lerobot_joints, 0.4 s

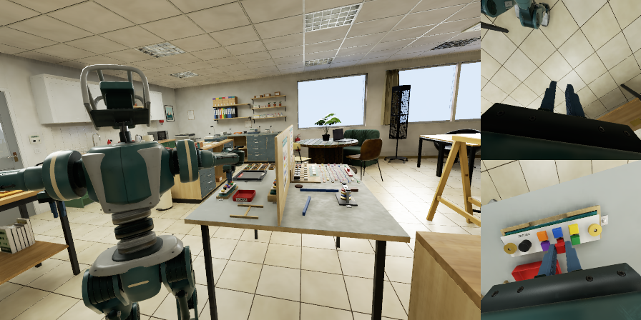R joints 74 58 -72 57 -100 90 123, 526 -509 81, 0 0 -100, 82 -57 0, 18. L joints 72 95 -76 130 -92 86 37, 301 380 112, 0 0 -100, -2 100 0, 19. Torso joints 412. Base. Camera -858 -164 492, 94 -29 -19, -31 -95 -7
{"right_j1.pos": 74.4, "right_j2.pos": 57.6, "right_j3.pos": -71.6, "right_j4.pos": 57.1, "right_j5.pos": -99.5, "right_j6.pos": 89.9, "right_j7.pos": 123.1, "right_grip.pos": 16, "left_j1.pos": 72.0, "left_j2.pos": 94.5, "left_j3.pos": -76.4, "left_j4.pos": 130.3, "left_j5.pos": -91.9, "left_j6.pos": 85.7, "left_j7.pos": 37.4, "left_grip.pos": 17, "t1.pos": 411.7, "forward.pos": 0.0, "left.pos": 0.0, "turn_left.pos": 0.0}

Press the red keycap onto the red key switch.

{"right_j1.pos": 73.5, "right_j2.pos": 57.6, "right_j3.pos": -71.7, "right_j4.pos": 57.2, "right_j5.pos": -99.5, "right_j6.pos": 89.0, "right_j7.pos": 123.1, "right_grip.pos": 0, "left_j1.pos": 72.0, "left_j2.pos": 94.5, "left_j3.pos": -76.4, "left_j4.pos": 130.3, "left_j5.pos": -91.9, "left_j6.pos": 85.7, "left_j7.pos": 37.5, "left_grip.pos": 17, "t1.pos": 411.7, "forward.pos": -0.2, "left.pos": 0.0, "turn_left.pos": 0.0}
